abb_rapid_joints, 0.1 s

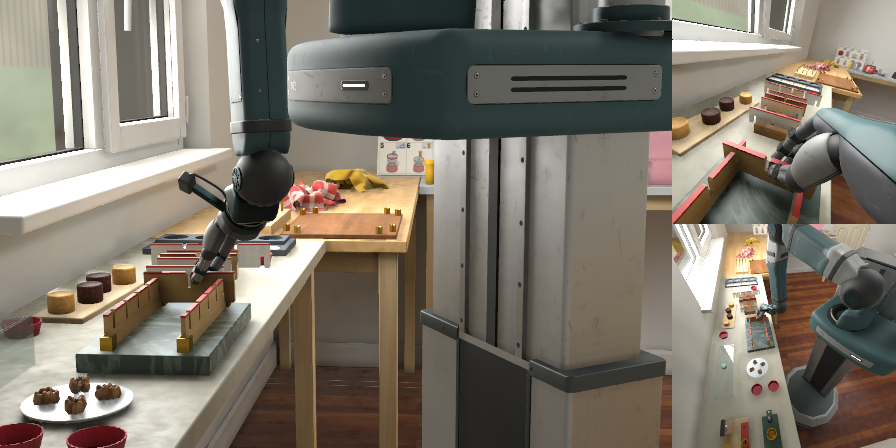R joints 88 68 117 -56 43, 114 -510 79, 42 -33 -84, -51 -86 8, 1, tips 15 38 123, 21 54 125, 3 54 124. Torso joints 837. Base. Camera 463 744 356, -41 -90 -16, -91 42 -1
MoveAbsJ [87.8,67.8,116.6,-55.8,42.8], vmax, fine, tool0;
g_MoveTo 1.0;
Set_thumb [15.2,38.1,123.3];
Set_index [21.0,54.4,124.8];
Set_middle [3.3,53.9,124.2];
Set_torso [836.5];
Set_base [0.0,0.0,0.0];

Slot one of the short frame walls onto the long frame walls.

MoveAbsJ [87.9,68.6,116.1,-56.1,42.8], vmax, fine, tool0;
g_MoveTo 0.0;
Set_thumb [15.4,50.5,118.6];
Set_index [20.4,46.4,121.7];
Set_middle [4.1,47.5,120.8];
